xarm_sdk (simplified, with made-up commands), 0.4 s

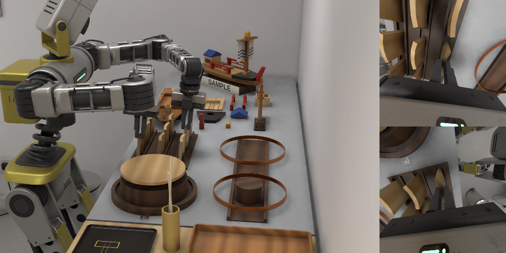R 276 67 97, -9 0 -100, -100 -2 9, 9. L 415 163 98, -9 0 -100, 100 2 -9, 9. Base. Camera 705 -1605 811, -14 92 -37, 99 15 -1
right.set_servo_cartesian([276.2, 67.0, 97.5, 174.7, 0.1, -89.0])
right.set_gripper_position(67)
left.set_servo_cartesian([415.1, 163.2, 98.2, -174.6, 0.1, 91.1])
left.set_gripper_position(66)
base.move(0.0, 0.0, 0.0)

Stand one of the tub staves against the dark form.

right.set_servo_cartesian([274.7, 54.9, 130.4, 174.7, 0.1, -88.5])
right.set_gripper_position(0)
left.set_servo_cartesian([416.4, 157.1, 161.0, -174.7, 0.1, 87.6])
left.set_gripper_position(3)
base.move(-0.1, 0.0, 0.0)
